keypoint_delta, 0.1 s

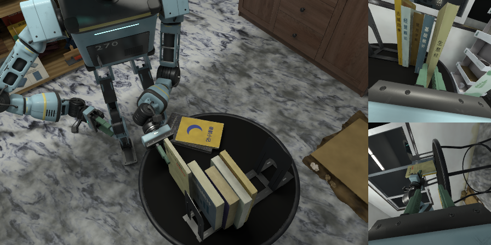R -346 1035 750, 80 0 -60, -1 100 -1, 43. L -80 966 564, 50 21 -84, -86 0 -51, 13. Base. Camera 1100, -2 80 60, 100 3 0

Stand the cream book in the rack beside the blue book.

R500500500 L517501472510498506488498493
